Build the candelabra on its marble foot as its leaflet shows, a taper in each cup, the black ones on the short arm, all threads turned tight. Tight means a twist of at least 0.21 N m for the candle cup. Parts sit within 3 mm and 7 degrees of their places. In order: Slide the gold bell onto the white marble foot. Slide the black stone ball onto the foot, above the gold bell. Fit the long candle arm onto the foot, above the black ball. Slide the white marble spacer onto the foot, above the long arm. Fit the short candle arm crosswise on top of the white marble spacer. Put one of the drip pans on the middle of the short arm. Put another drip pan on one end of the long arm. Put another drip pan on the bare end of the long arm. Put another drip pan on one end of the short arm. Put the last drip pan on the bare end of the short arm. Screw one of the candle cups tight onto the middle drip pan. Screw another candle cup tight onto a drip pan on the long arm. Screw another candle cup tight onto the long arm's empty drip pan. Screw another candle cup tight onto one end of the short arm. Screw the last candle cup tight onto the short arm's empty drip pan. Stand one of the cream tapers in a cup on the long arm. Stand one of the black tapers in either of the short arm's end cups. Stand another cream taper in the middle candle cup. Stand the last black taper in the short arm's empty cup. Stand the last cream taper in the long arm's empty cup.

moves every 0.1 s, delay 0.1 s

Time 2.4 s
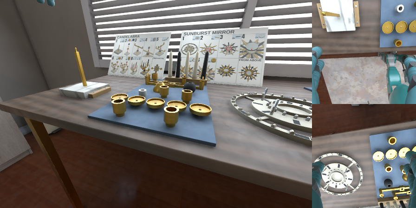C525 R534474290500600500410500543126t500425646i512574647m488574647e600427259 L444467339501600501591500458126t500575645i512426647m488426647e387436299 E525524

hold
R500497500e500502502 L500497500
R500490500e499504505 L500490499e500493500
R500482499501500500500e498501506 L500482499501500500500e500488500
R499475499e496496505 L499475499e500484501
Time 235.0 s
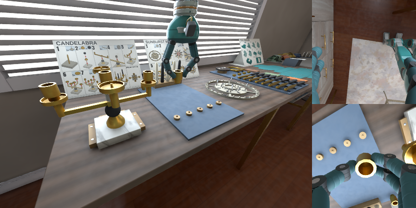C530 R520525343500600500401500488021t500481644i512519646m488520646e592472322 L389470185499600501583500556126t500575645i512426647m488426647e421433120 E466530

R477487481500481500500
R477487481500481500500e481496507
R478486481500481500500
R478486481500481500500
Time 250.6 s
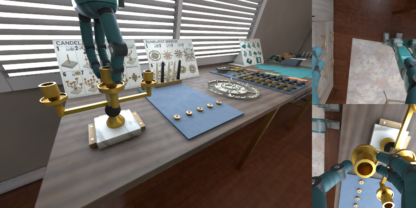C530 R479515307500600500425500566038t500472646i512527647m488527647e550463328 L389470185499600501583500556126t500575645i512426647m488426647e421432120 E466530

R500500500500445500500
R500500500500444500500
R500500501500444500500e500499500
R500500501500445500500
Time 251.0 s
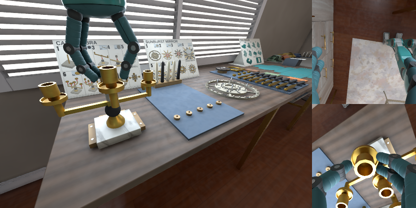C530 R479515307500600500401500489038t500472646i512527647m488527647e550464328 L389470185499600501583500556126t500575645i512426647m488426647e421432120 E466530

R500500501500445500500
R499500500500445500500
R499500500500445500500
R499500500500445500500e499499500
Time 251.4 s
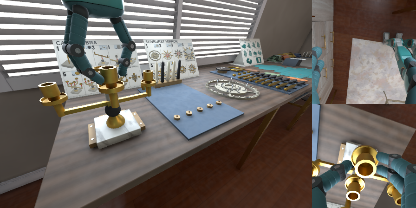C530 R479515307500600500441500420038t500472646i512527647m488527647e550465328 L389470185499600501583500556126t500575645i512426647m488426647e421432120 E466530

R499500501500445500500
R499500500501445500500
R500500499500445500500
R500500500500445500500
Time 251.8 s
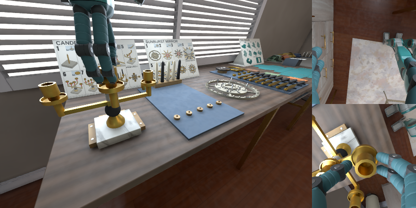C530 R479515307500600500519500402038t500472646i512527647m488527647e550465328 L389470185499600501583500556126t500575645i512426647m488426647e421432120 E466530

R499500500500445500500e500499500
R499500499500445500500
R500500499500446500500
R500500500500450500500
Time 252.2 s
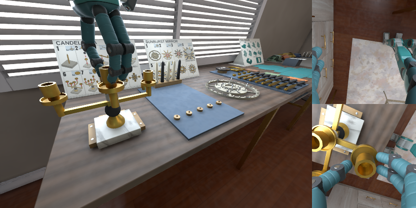C530 R478515307500600500585500447038t500472646i512527647m488527647e549465328 L389470185499600501583500556126t500575645i512426647m488426647e421432120 E466530

R500500500500456501500
R500500499500469501500
R500500499500483500500
R500500500500492500500
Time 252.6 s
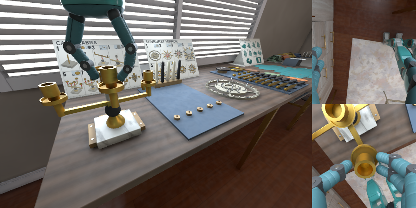C530 R479515307500600500600500508038t500472646i512527647m488527647e549467328 L389470185499600501583500556126t500575645i512426647m488426647e421432120 E466530

hold
hold
hold
R500500500500503500500t500509500i500491500m500492500
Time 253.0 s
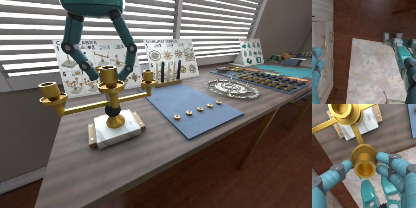C530 R479515307500600500599500515038t500472646i512527647m488527647e549467328 L389470185499600501583500556126t500575645i512426647m488426647e421432120 E466530

R500500500500507500500t500512500i500487500m500488500
R500500500500510500500t500512500i500487500m500488500
R500500500500514500500t500501500i500499500m500499500
R500500501500523500500t500513495i500491496m500492497e500496500
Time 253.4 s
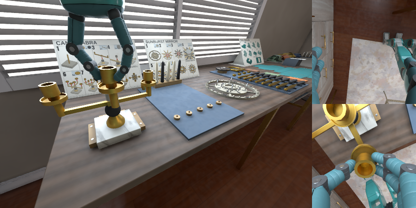C530 R479515307499600500600501504024t500479647i512520648m488520648e549467328 L389470185499600501583500556126t500575645i512426647m488426647e421432120 E466530

R500500501500532500500t500524488i500482492m500483493
R500500501500542500500t500532482i500475488m500476489
R500500500500550500500
R501499500500554500500i500474489m500475490
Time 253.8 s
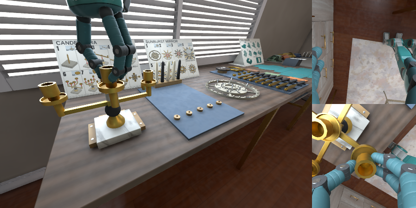C530 R479515307499600500588501452021t500481645i512519647m488520646e550466328 L389470185499600501583500556126t500575645i512426647m488426647e421432120 E466530

R501499500500555500500t500531484i500475489m500476490
R501499500500555500500e501496500
R501499499500555500500
R501499499500556500500
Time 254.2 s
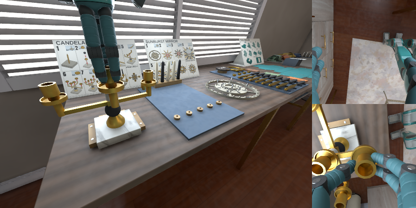C530 R479515307500600501524501403021t500481645i512519647m488519646e550465328 L389470185499600501583500556126t500575645i512426647m488426647e421432120 E466530

R501500499499555500500
R501500499500555500500
R501499499500555500500e500496500
R501499499500555500500
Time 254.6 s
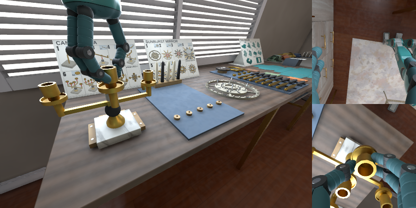C530 R479516307500600500445500417021t500481645i512519647m488519646e550465328 L389470185499600501583500556126t500575645i512426647m488426647e421432120 E466530

R501500499500555500500
R500500499500555500500
R500499499500555500500
R500499499500555500500e500495500
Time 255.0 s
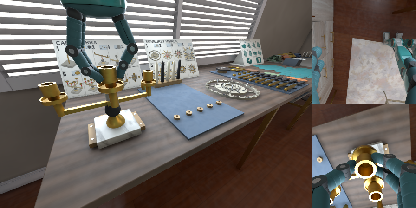C530 R479515307500600500401500484021t500481645i512519647m488519646e550464328 L389470185499600501583500556126t500575645i512426647m488426647e421432120 E466530

R500500499500556500500
R500500499500556500500
R500500500500555500500
R500500500500555500500
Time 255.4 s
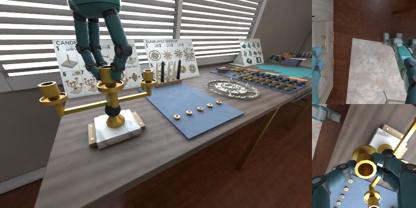C530 R479515307500600500422500562021t500481645i512519647m488519646e550463328 L389470185499600501583500556126t500575645i512426647m488426647e421432120 E466530

R499500500500555500500
R499500500500555500500e500495499
R500500500500555500500
R500500501500555500500
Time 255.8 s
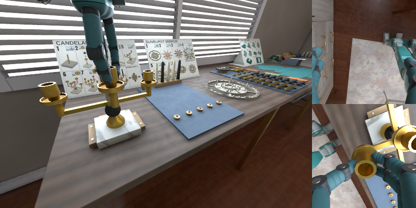C530 R479516307500600500493500600021t500481645i512519647m488519646e550462328 L389470185499600501583500556126t500575645i512426647m488426647e421432120 E466530

R500500501500554500500
R499499501500550500500
R499500500500544500500
R500500500500532500500
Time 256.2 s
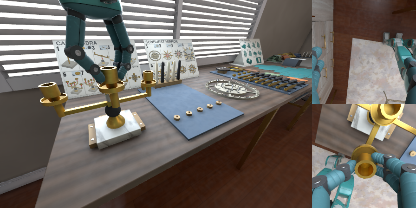C530 R479516307500600500564500577021t500481645i512519647m488519646e550462328 L389470185499600501583500556126t500575645i512426647m488426647e421433120 E466530

R500500500500519500500
R500500500500508500500
hold
hold
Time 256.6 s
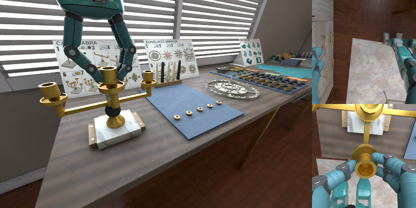C530 R479516307500600500581500559021t500481645i512519647m488519646e550462328 L389470185499600501583500556126t500575645i512426647m488426647e421433120 E466530

R500499500500497500500t500524489i500481493m500481493
R500499500500494500500t500508497i500493498m500493498e501496500
R500500500500490500500t500499500i500501500m500501500
R501500500500486500500t500498500i500502500m500502500
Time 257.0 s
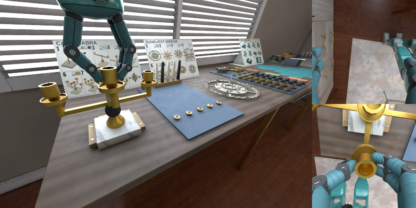C530 R479516307500600500577500564022t500480645i512520647m488520647e550462328 L389470185499600501583500556126t500575645i512426647m488426647e421433120 E466530

R501500500500478500500t500497500i500503500m500503500
R501500500500468501500t500497500i500503500m500504500
R501500500500457500500t500493500i500505500m500506500
R501500500500450500500t500495500
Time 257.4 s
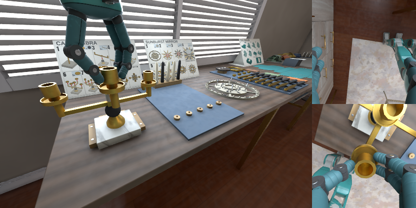C530 R479516307500600500547500588030t500476646i512523647m488524647e550462328 L389470185499600501583500556126t500575645i512426647m488426647e421433120 E466530

R500500499500446500500m500502500
R500500500500444500500e500500500
R501500500500445500500
R501500500500445500500
